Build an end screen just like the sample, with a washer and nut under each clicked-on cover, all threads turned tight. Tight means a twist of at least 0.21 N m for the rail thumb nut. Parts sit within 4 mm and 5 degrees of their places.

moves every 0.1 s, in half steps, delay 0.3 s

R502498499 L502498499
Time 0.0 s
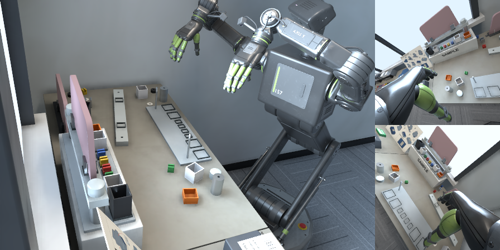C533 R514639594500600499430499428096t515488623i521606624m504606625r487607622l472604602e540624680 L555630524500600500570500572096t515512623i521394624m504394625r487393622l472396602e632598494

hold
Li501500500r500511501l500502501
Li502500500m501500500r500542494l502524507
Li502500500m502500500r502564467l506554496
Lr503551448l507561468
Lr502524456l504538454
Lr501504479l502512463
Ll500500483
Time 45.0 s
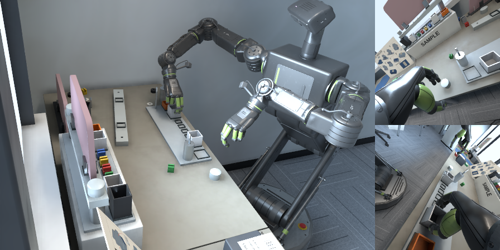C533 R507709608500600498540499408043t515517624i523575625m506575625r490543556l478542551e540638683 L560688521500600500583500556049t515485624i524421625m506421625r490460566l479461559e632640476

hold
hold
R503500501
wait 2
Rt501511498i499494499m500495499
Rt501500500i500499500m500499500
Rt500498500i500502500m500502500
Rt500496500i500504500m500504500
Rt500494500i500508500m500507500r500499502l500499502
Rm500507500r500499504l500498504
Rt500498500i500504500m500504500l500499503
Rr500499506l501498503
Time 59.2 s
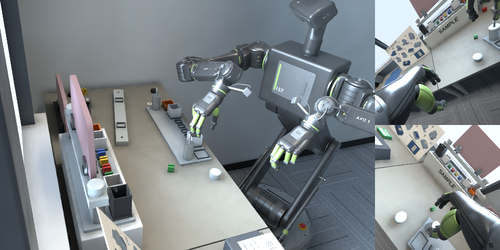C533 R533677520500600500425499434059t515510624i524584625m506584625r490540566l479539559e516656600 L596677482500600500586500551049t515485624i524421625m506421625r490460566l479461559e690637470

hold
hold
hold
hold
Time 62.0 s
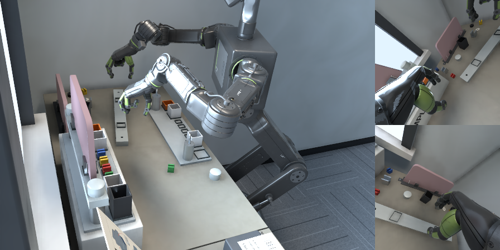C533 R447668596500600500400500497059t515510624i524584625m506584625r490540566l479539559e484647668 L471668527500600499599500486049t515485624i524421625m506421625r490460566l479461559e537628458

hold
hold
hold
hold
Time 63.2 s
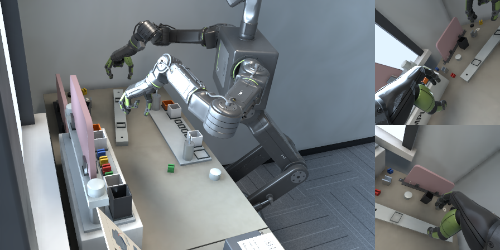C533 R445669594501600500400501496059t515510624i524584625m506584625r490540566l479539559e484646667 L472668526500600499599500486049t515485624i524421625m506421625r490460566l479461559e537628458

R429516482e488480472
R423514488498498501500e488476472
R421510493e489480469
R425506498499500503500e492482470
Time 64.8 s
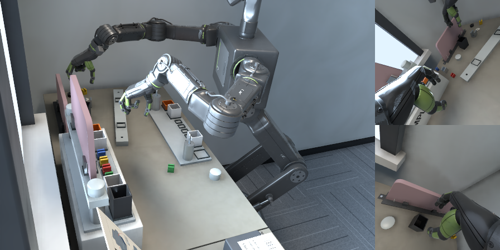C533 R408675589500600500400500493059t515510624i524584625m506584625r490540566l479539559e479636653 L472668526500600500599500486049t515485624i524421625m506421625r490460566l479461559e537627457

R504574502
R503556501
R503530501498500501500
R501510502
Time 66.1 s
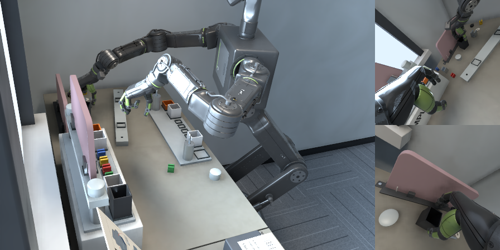C533 R409702589500600500400500493055t515512624i524581625m506582625r490540566l479539559e481650653 L472668526500600499599500486049t515485624i524421625m506421625r490460566l479461559e537627457

Rt500504500i500495500m500495500
R501498502t500503500i500499500m500499500
Rt501512498i500496499m500496498r500500498l500500499
Rt501520496i499492498m500492497r500500497l501500497
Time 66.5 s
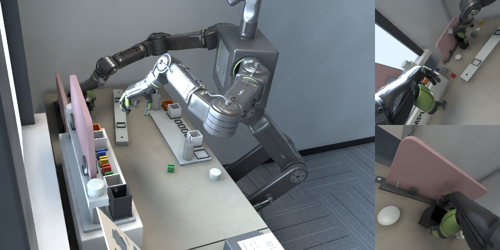C533 R409707589500600500400500493046t515515625i524576625m506576625r490540566l479539559e481652652 L472668526500600499599500486049t515485624i524421625m506421625r490460566l479461559e537627457

Rt501522495i499490498m499490497
Rt501522495i499488498m499489497r500500497l501501497
R503494501r500500497
R503470501l500500498
R501440502r500500497l500500498
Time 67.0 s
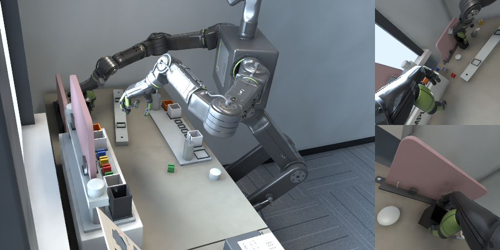C533 R408707589500600500400500494043t515518624i524576625m506576625r490540563l479539556e481652652 L472668526500600499599500486049t515485624i524421625m506421625r490460566l479461559e537627457

R503406501
R511386498501498502500r500501497l500501498e492448510
R537392487500486500500e496450521
R567418476500472500500e500466528
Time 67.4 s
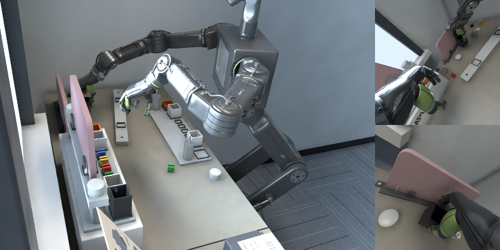C533 R409696589499600500400499494043t515518624i524575625m506576625r490540559l479540554e480647653 L472668526500600499599500486049t515485624i524421625m506421625r490460566l479461559e537627457

R595454464500460500500r500501498l500501499e506486534
R613482456500452500500e509498534
R620498452501448497500
R622502451501448497500r500501499l500501499
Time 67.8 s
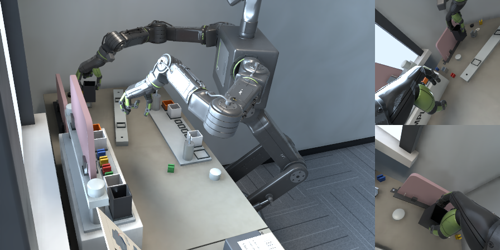C533 R418679585498600500402498480043t515518624i524575625m506576625r490541558l478541552e480640657 L472668526500600500599500486049t515485624i524421625m506421625r490460566l479461559e537627457

R622500451501448497500
R622500451499448498500
R622500451499448498500e499504494
R622500451501448497500e494500482
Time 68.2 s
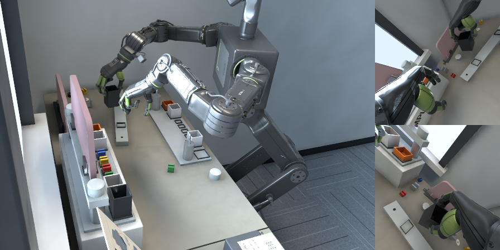C533 R444678575499600500417499445043t515518624i524575625m506576625r490542556l478542551e482640663 L472668526500600499599500486049t515485624i524421625m506421625r490460566l479461559e537627457

R622498451501448497500e492500470
R622500451499448498500
R620498452500448500500
R621500454500450500500
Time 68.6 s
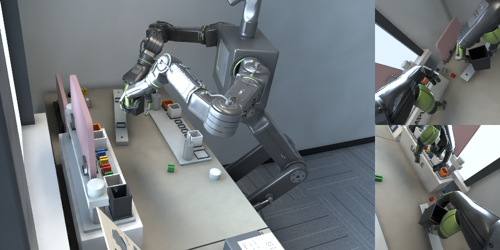C533 R473678563499600501448500415043t515518624i524575625m506576625r490542556l478542551e481641659 L472668526500600499599500486049t515485624i524421625m506421625r490460566l479461559e537627457

R621498454499450498500
R620498452501448497500
R619498453501448497500
R619500453499450498500e500496414
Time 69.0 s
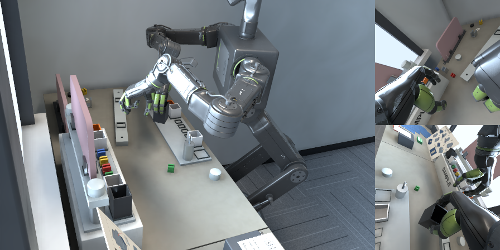C533 R499678552499600500483500401043t515518624i524575625m506576625r490542556l478542551e479643648 L472668526500600499599500486049t515485624i524421625m506421625r490460566l479461559e537627458

R618506456499450498500e507500410
R608520459500452500500e510498415
R576560471500468500500e515524442
R540596485497486499500
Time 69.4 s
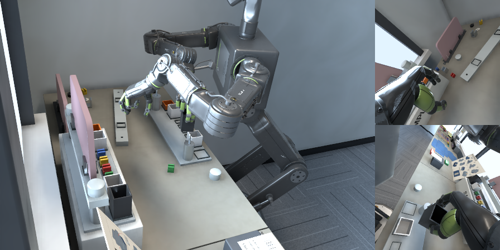C533 R525679542500600501522501402043t515518624i524575625m506576625r490542556l478542551e479643629 L472668526500600499599500486049t515485624i524421625m506421625r490460566l479461559e537627458

R515596498497496499500e521584504
R505572504e526590512
R500540504e522566510
R501514502500500500500e513536506
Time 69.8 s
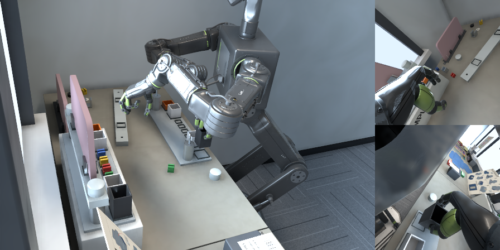C533 R536696537499600500537501407043t515518624i524575625m506576625r490542556l478542551e483653621 L472668526500600500599500486049t515485624i524421625m506421625r490460566l479461559e536627458

hold
hold
hold
R500498504
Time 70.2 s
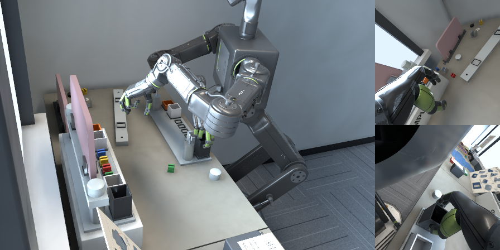C533 R536702537500600501537501407043t515518624i524575625m506576625r490542556l478542551e486663623 L472668526500600499599500486049t515485624i524421625m506421625r490460566l479461559e537627458

R500502504497500499500
R502510503
R502514503
R501510502
R501504502
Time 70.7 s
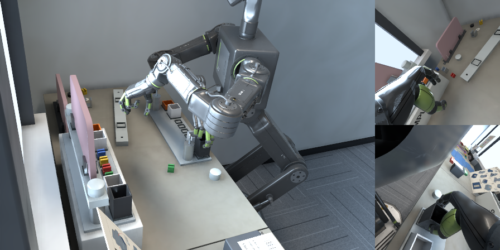C533 R535702537500600499537500407043t515518624i524575625m506576625r490542556l478542551e486664624 L472668526500600500599500486049t515485624i524421625m506421625r490460566l479461559e537627458

hold
R501500502
hold
hold
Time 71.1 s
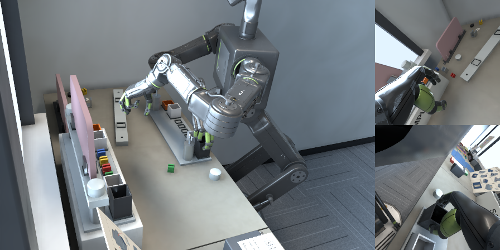C533 R535704537500600499537499407045t515516624i524576625m506576625r490542556l478542551e486664624 L472668526500600500599500486049t515485624i524421625m506421625r490460566l479461559e537627458

Rt501511498i499494499m500494499
Rt500501500i500499500m500499500
Rt500498500i500502500m500502500
Rt500496500i500504500m500504500
Rt500494500i500507500m500507500r500499502l500499501
Rr500498506l501497503
Rt500497500m500503500r500499505l501497504
Ri500501500r500499503l500499504
R502482503r500500502l500500503 L503490493
R501454502r500500502 L506476478
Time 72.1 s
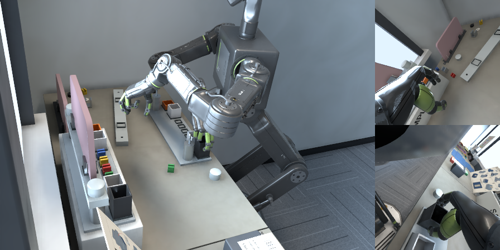C533 R535704537500600500537500407056t515511624i524582625m506582625r490541558l478541552e487664624 L472668526500600500599500486049t515485624i524421625m506421625r490460566l479461559e537627458

R493424500r500500502l501500502 L508460458
R477402500r500500502 L508446439
R457410502500512500500t500513500i500488500m500488500r500500503l501499503 L508448435
R438440502500532500500 L508464444
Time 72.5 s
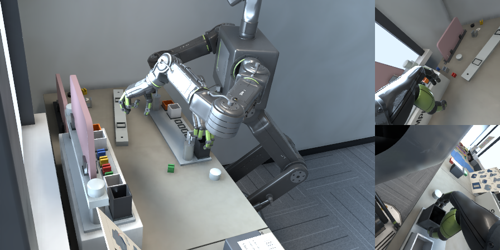C533 R535700538500600499537499407058t515510624i524583625m506583625r490540562l478540556e486662624 L472666524500600499599500486049t515485624i524421625m506421625r490460566l479461559e539626457

R420470503500550500500t500512500i500489500m500489500l500500502 L507482465
R406484502500556500500t501504500i500498500m500499500 L503492486
R396492501500558500500t500501500i500498500m500498500
R389496501500558500500t500504499i500497499m500497499l500500499
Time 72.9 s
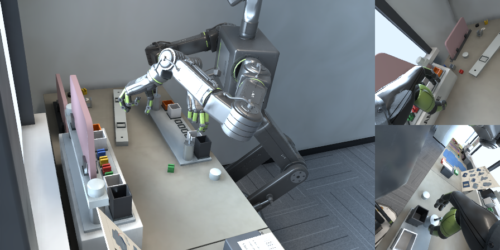C533 R524682537500600499522499402037t515521624i524573625m506572625r490540565l479539559e481652627 L474656510499600500599500486049t515485624i524421625m506421625r490460566l479461559e551625453

R387498502501558502500t501512497i499492498m500492498r500500497l500500497
R387498502501558502500t500504500i500498500m500499500r499500500l500500499
R386498500500558500500t501509498i500496499m500497499r500500498l500500499
R386498500498558501500t499493501i501504501m500504501r500500502l500500502e497486495 L502498503
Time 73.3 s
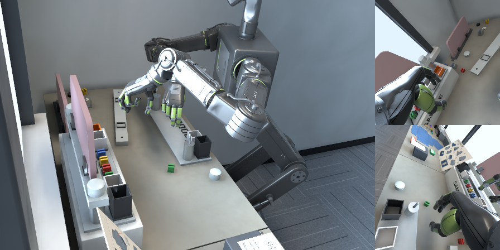C533 R504681537501600499484499401031t515524624i524570625m506570625r490541566l479539560e480651631 L474656509500600500599500486049t515485624i524421625m506421625r490460566l479461559e551625453

R387498502499558503500t499493501i500503501
R387498502501558502500
R392502502501558502500t500497501m500501501
R398506500499558503500
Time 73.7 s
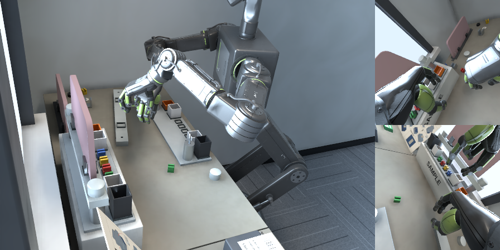C533 R476681537501600499439500421023t515530623i524567625m506568624r490540565l478539559e480648632 L474656509500600500599500486049t515485624i524421625m506421625r490460566l479461559e551625453

R409518500499554503500e505490457
R423534499501546502500e504478463
R440562501501532502500e502480468
R459596501499516503500e508514482
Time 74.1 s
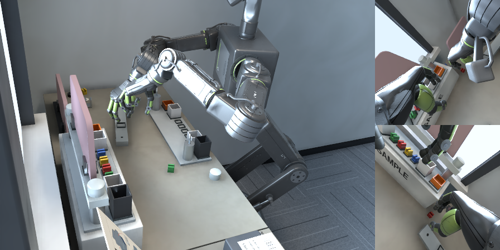C533 R453683537500600499411500454030t515524624i523569625m506570625r490540566l478539560e480647624 L474656509500600499599500486049t515485624i524421625m506421625r490460566l479461559e551625453

R478604502e512540488
R495588503
R504558502
R504526500
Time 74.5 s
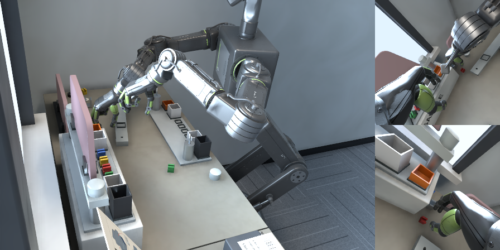C533 R440699537500600500404500473030t515524624i523569625m506570625r490540566l478539560e482649620 L474656509500600499599500486049t515485624i524421625m506421625r490460566l479461559e551625453

R503506501
hold
hold
hold
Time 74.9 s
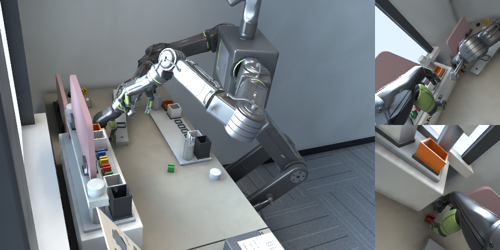C533 R440709537499600500404499472030t515524624i523569625m506570625r490540566l478539560e483653619 L474656509500600499599500486049t515485624i524421625m506421625r490460566l479461559e551626453

hold
hold
L502498503
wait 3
R503520501500496500500t500506500i500495500m500495500
R504538502500490500500
R504530502i500495500m500495500
Rt500504500i500494500m500495500
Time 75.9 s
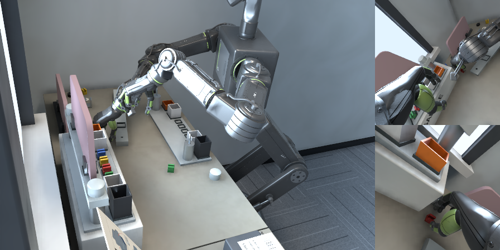C533 R440710537499600500404499472030t515524624i523569625m506570625r490540566l478539560e483654619 L474656509500600500599500486049t515485624i524421625m506421625r490460566l479461559e551626453

R501498502t500504500i500495500m500495500
R503498501t500499500i500499500m500494500
Rt501505499i500497499m500498499
R501500502t501514496i499494498m500495497r500500498l501500498
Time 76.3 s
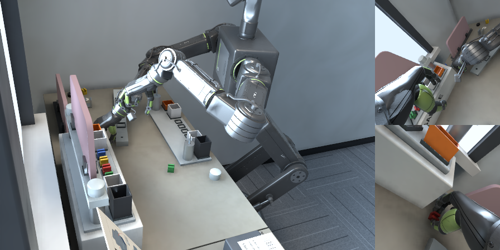C533 R440715537499600500405499468018t515530625i524563626m506563626r490540566l478539560e484656620 L474656509500600499599500486049t515485624i524421625m506421625r490460566l479461559e551626453

Rt502522493i499490497m500493496r500500497
Rt502523492i498489496m499491496l501500497
R504494502i498488496m499490496r500500497l501500497
R511474507r500500497
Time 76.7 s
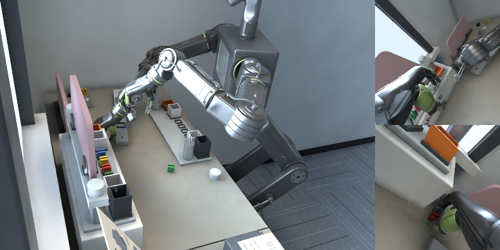C533 R440715537499600500405499468016t515530625i524561626m506561625r490540566l478539559e484656619 L474656509500600500599500486049t515485624i524421625m506421625r490460566l479461559e551626453

R521454511500498500500r500500497l500500498
R540454520499484498500r500500497l500500498e484476540 L502496503
R558466531499466498500
R569476538500454500500r500501497l500501498
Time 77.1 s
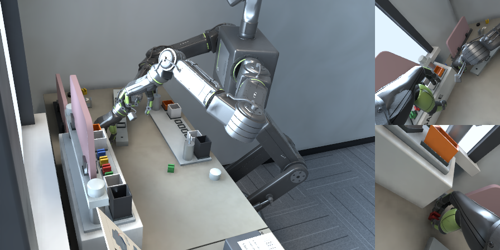C533 R441714537499600500405499468015t515532624i524561625m506561625r490540562l479539556e484655620 L474656509500600500599500486049t515485624i524421625m506421625r490460566l479461559e551626453

R577484540500446500500
R587488544502444499500
R593490547502444499500r499501498l500501498e500486574
R596490548500442500500e502482571
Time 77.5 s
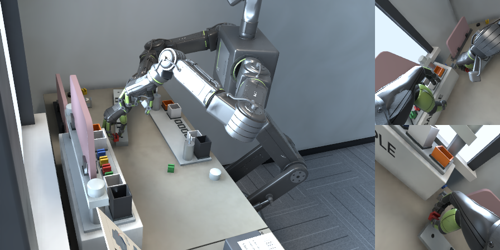C533 R454706544499600500417499444015t515532624i524561625m506561625r490541558l479540553e480652638 L474656509500600500599500486049t515485624i524421625m506421625r490460566l479461559e551625453

R596490548499442498500e505482567
R596490548501444497500r500502499l500501499
R596490548501444497500
R597490549500442500500
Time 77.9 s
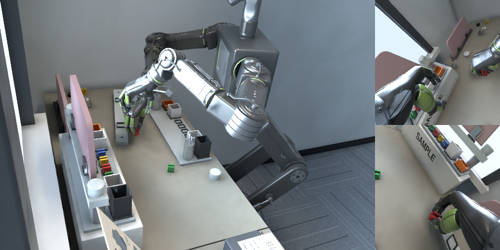C533 R471704552499600500443499418015t515532624i524561625m506561625r490542556l478541551e480649650 L474656509500600500599500486049t515485624i524421625m506421625r490460566l479461559e551625453

R594492549500442500500
R591492548499442498500e507472535
R587494544499444498500e504470523
R576498538500444500500e501476513
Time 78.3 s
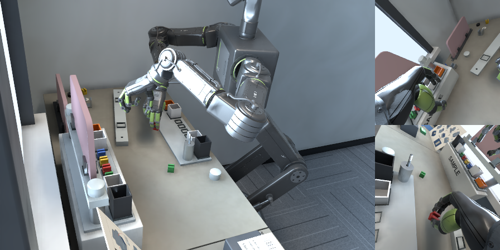C533 R493702564499600500486500401015t515532624i524561625m506561625r490543555l478542550e483645664 L474656509500600500599500486049t515485624i524421625m506421625r490460566l479461559e551625453

R566504533502448499500
R556512527502464499500
R546520522499484498500
R531532517499494498500
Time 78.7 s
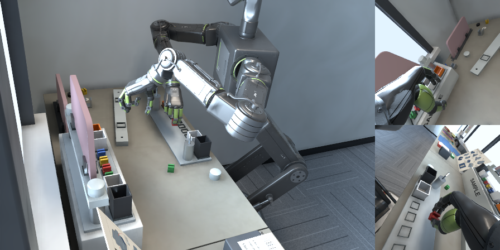C533 R511701573499600499527500404015t515532624i524561625m506561625r490543555l478542550e483640667 L474656509500600500599500486049t515485624i524421625m506421625r490460566l479461559e551626453

R515538510
R505528504
R501512502
hold
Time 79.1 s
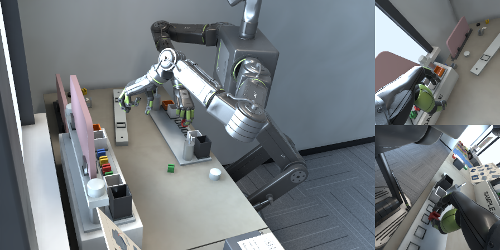C533 R518706576499600499539500408015t515532624i524561625m506561625r490543555l478542550e484643669 L474656509500600500599500486049t515485624i524421625m506421625r490460566l479461559e551626453

hold
hold
R502500503499502498500
R502502503499504498500
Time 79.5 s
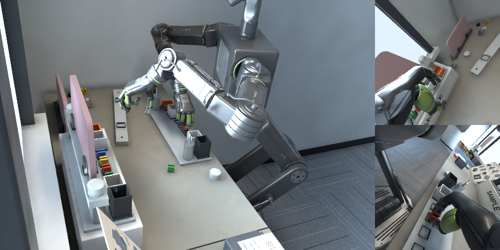C533 R519710577499600499539500408015t515532624i524561625m506561625r490543555l478542550e485646669 L474656509500600500599500486049t515485624i524421625m506421625r490460566l479461559e551626453

R502510503
R501516502
R501512502
R501504502
hold
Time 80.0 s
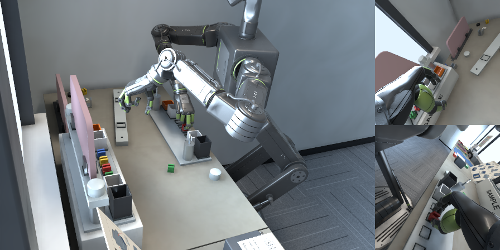C533 R519712577500600499537499407015t515532624i524561625m506561625r490543555l478542550e485648669 L474656509500600500599500486049t515485624i524421625m506421625r490460566l479461559e551626453

hold
Rt502511497i499494498m500495498
Rt500499500i500499500m500499500
Rt500498500i500502500m500502500
Rt500496500i500504500m500504500
Rt500495500i500507500m500507500r500499502l500499501
Rt500495500i500506500r500496504l501498505
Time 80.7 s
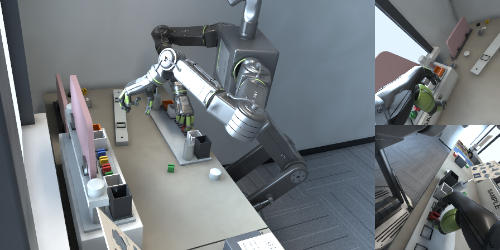C533 R519713577500600499537499407018t515529624i524562626m506562626r490543555l478542550e486648669 L474656509500600500599500486049t515485624i524421625m506421625r490460566l479461559e551626453

Rt500498500m500503500r500499505l500499504
Ri500501500r500499503l501499506
R503484501r500500506 L489502509496498500500t500495500i500505500m500504500
R503458501l501499504 L466510520491494501500
